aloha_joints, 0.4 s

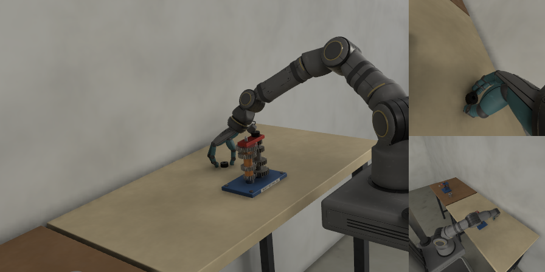R joints 33 56 40 79 -8 28 -47, 615 22 13, 0 -1 -100, 78 63 -1, 35, tips 13 16 105, 20 63 106, 5 63 105. Torso joints 541. Base. Camera -443 1202 624, 66 -69 -31, -74 -66 -11
[0.575, 0.972, 0.706, 1.384, -0.137, 0.496, -0.829, 0.43, 0.013, 0.016, 0.105, 0.020, 0.063, 0.106, 0.005, 0.063, 0.105, 0.541, 0.000, 0.000, 0.000]

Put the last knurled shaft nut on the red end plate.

[0.572, 0.973, 0.705, 1.383, -0.137, 0.495, -0.828, 0.30, 0.013, 0.022, 0.105, 0.020, 0.057, 0.106, 0.005, 0.059, 0.105, 0.541, 0.000, 0.000, 0.000]
